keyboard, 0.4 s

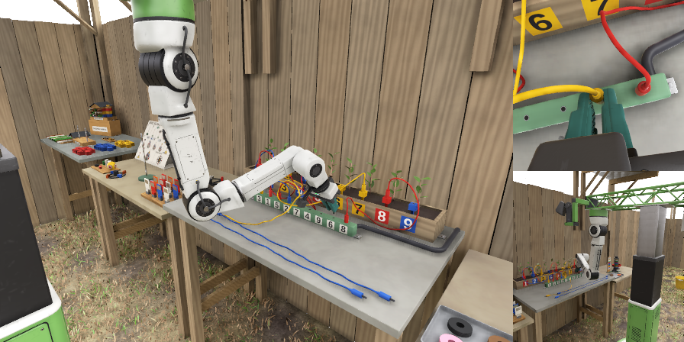R 257 450 989, 45 79 40, 66 0 -75, 12. Base. Camera 538, 0 30 95, 100 2 0

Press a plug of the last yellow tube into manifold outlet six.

> f4 i1 x11
